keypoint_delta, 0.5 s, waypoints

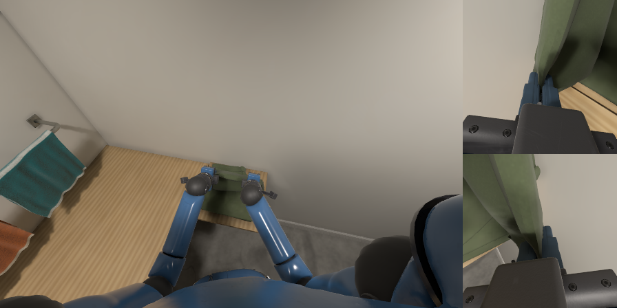R 103 745 433, 15 70 69, 15 -71 69, 11. L -86 731 456, 15 71 69, -15 71 -69, 7. Base. Head -8 52. Camera 1555, 0 79 62, 100 0 0

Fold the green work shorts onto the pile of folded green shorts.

R494516471500496504499502497 L494516471501495505499501498 B500500500
